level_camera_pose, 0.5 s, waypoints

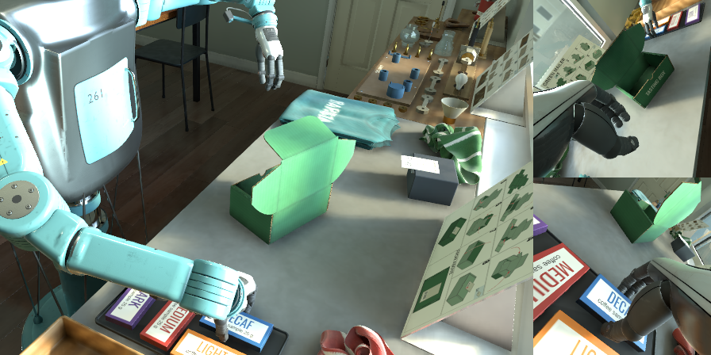R -7 667 541, 2 100 3, 41 -3 91, 51, tips 15 14 125, 21 79 125, 4 80 126. L 36 464 1150, -1 100 0, -47 0 88, 26, tips 15 -26 124, 21 -67 125, 4 -68 125. Base. Camera 688, 4 55 83, 100 -8 0
R498667385502600503541497591051t500500500i500500500m500500500 L509616537499600500453500588026t500500500i500500500m500500500 B500500500

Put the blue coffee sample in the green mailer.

R498654387501600501548499588036t500508500i500495500m500496500 Lm500499500
